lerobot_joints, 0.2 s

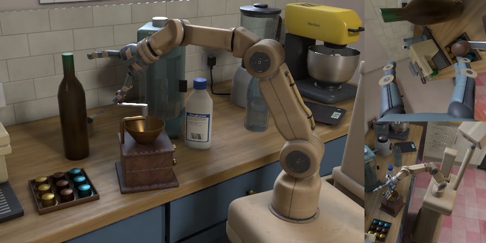R joints 49 21 69 8 42 150, 420 -353 298, 67 -49 -56, -41 38 -83, 106, tips 0 -64 122, 10 63 123, -10 62 123. Torso joints 529. Camera 621 619 611, -36 -84 -41, -92 39 2
{"j1.pos": 49.5, "j2.pos": 20.6, "j3.pos": 68.9, "j4.pos": 8.1, "j5.pos": 42.4, "j6.pos": 149.9, "grip.pos": 100, "thumb_x.pos": 0.0, "thumb_y.pos": -64.0, "thumb_z.pos": 122.1, "index_x.pos": 9.7, "index_y.pos": 63.4, "index_z.pos": 122.5, "middle_x.pos": -9.7, "middle_y.pos": 62.4, "middle_z.pos": 123.0, "t1.pos": 528.7}

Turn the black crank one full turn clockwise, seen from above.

{"j1.pos": 54.3, "j2.pos": 24.4, "j3.pos": 63.4, "j4.pos": 12.1, "j5.pos": 45.9, "j6.pos": 142.7, "grip.pos": 100, "thumb_x.pos": 0.0, "thumb_y.pos": -64.1, "thumb_z.pos": 121.8, "index_x.pos": 9.7, "index_y.pos": 62.3, "index_z.pos": 123.0, "middle_x.pos": -9.7, "middle_y.pos": 63.0, "middle_z.pos": 123.0, "t1.pos": 528.7}
